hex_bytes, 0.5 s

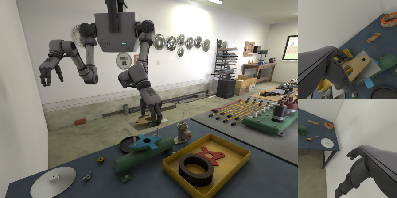R -533 138 790, 0 100 0, -10 0 -99, 96, tips 15 -12 123, 26 106 124, 5 106 125, -11 40 66, -27 38 59. L -1 269 566, 0 100 1, -57 -1 82, 80, tips 15 2 125, 25 -93 125, 5 -93 125, -12 -43 56, -28 -40 52. Base. Camera 466, 0 30 96, 100 1 0

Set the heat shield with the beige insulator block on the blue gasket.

8008008008008008000008008008008008008008008008008008008008008008008F87608F8800800800518800800800800800800800800800800800800800800800800800800
